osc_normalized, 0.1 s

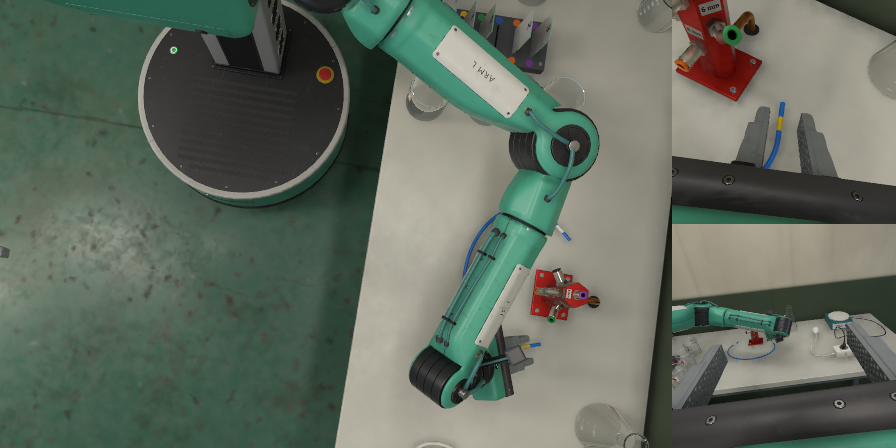R 566 -44 455, 8 99 -7, 99 -7 9, 110. L 532 655 50, -25 73 -64, 95 32 0, 26. Camera 490 330 1169, -10 -1 -99, -17 99 0

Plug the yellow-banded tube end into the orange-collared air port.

[0.000, 0.000, 0.000, 0.000, 0.000, 0.000, -1.00, 0.000, 0.002, -0.004, 0.000, 0.000, 0.000, 0.52]
